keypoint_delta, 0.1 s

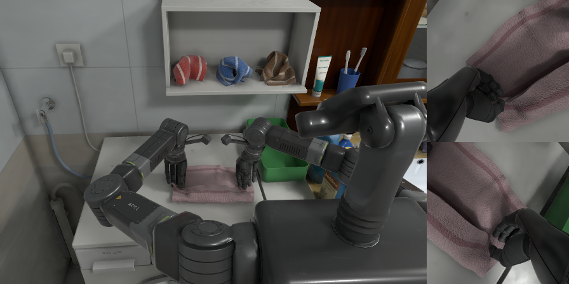R 129 762 822, 2 87 -48, -19 48 86, 16, tips 15 34 123, 21 65 125, 4 64 125, -12 62 122, -28 65 109. L -88 763 813, 3 87 -49, 4 -49 -87, 5, tips 16 -42 121, 21 -62 124, 4 -61 124, -12 -61 122, -28 -63 109. Base. Camera 786, 2 58 82, 100 -3 0

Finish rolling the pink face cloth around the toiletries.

R501500502498504506501497492t501507498i500499500m500500500r500499500l500500500 L500499502500498495499504505t499505502i500498501m500500500r500502500l500502500 B500500500
